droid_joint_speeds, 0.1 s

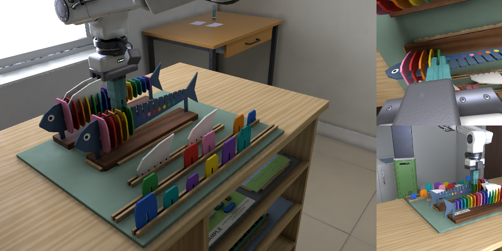R joints -76 66 90 53 -70 -77 -1, 753 408 921, 0 0 -100, 37 -93 0, 3. Torso joints 583. Camera 25 604 1259, 78 -40 -48, -47 -88 -2

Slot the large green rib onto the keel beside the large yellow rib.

[0.04, -0.03, -0.02, -0.11, 0.01, 0.04, 0.06, 1.00, 0.000]
